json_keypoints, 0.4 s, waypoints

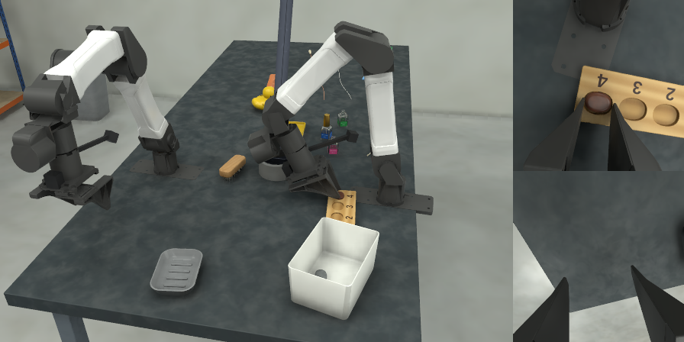R 400 -291 969, 4 3 -100, 2 100 3, 75. L 94 174 877, -5 43 -90, 99 12 1, 33. Camera 1136 325 1561, -81 -28 -51, -30 95 -4
{"right": {"points": [394.5, -295.5, 1088.8, 398.5, -338.9, 967.3, 400.7, -244.0, 970.6]}, "left": {"points": [99.9, 123.1, 985.0, 120.7, 177.6, 876.8, 68.2, 171.1, 876.4]}}

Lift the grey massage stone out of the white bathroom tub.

{"right": {"points": [394.4, -295.5, 1088.7, 398.5, -338.9, 967.3, 400.7, -244.0, 970.6]}, "left": {"points": [101.6, 110.0, 1008.0, 122.3, 164.4, 899.8, 69.8, 158.0, 899.4]}}
